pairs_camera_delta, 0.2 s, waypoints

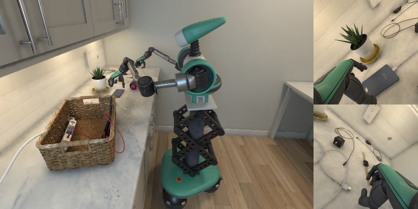R -170 -364 1773, -7 88 48, -99 -12 7, 15, tips 17 26 106, 17 68 108, 6 43 74, -10 40 66, -21 39 59. L -304 -145 1352, -2 88 47, 99 10 -14, 83, tips 15 3 124, 23 -95 127, 6 -97 125, -10 -40 66, -22 -39 60. Base. Camera 1494, 1 -88 -47

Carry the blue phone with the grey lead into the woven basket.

R: position x=+2 y=+0 z=+8 rotation rx=+0.0 ry=+0.1 rz=-0.1 grip=+1 thumb thumb_x=+0 thumb_y=+0 thumb_z=+0 index index_x=+0 index_y=+0 index_z=+0 middle middle_x=+0 middle_y=+0 middle_z=+0 ring ring_x=+0 ring_y=+0 ring_z=+0 little little_x=+1 little_y=+0 little_z=+0 | L: position x=+0 y=+0 z=+1 rotation rx=-0.3 ry=-1.6 rz=-1.2 grip=+1 thumb thumb_x=+0 thumb_y=+0 thumb_z=+0 index index_x=+0 index_y=-5 index_z=-2 middle middle_x=+0 middle_y=+0 middle_z=+0 ring ring_x=+0 ring_y=+0 ring_z=+0 little little_x=+0 little_y=+0 little_z=+0 | base forward=+0 left=+0 turn_left=+0.0
